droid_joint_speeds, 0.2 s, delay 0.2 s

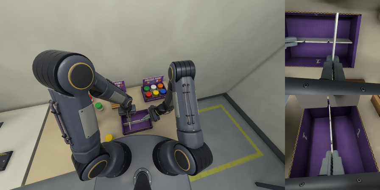R joints -17 63 -26 119 80 52 2, 323 -27 51, -17 73 -66, 98 22 0, 2. L joints -40 38 -20 129 -16 25 48, 320 91 125, -1 1 -100, -16 99 1, 2. Torso joints 585. Base. Head -1 55. Camera 45 -3 788, 57 -1 -82, -2 -100 0

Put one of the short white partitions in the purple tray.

[0.00, 0.00, 0.00, 0.00, 0.00, 0.00, 0.00, 1.00, -0.01, 0.00, 0.00, 0.00, 0.00, 0.01, 0.01, 1.00, 0.000, 0.000, 0.000, 0.00, 0.00, 0.00]
